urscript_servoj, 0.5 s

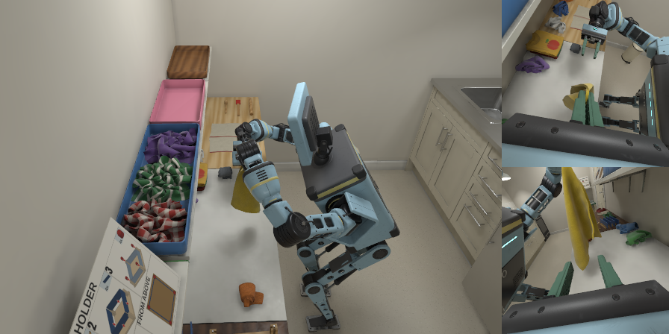R joints 82 59 -33 114 133 -62 -48, 463 -164 263, 1 97 -26, 100 -1 -1, 46. L joints 151 36 -75 90 133 -83 -22, 465 67 435, 0 -64 -77, -100 -1 1, 3. Torso joints 317. Base. Camera 518 1239 1348, -5 -78 -62, -100 5 2
servoj([1.4324, 1.0342, -0.5747, 1.9863, 2.3220, -1.0773, -0.8442]) # right
rq_move(148) # right
servoj([2.6368, 0.6263, -1.3103, 1.5696, 2.3130, -1.4486, -0.3787]) # left
rq_move(247) # left
set_torso([0.317])
set_base([0.000, 0.000, 0.0000])

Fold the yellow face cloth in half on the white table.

servoj([1.4304, 1.0337, -0.5735, 1.9851, 2.3244, -1.0777, -0.8453]) # right
rq_move(245) # left
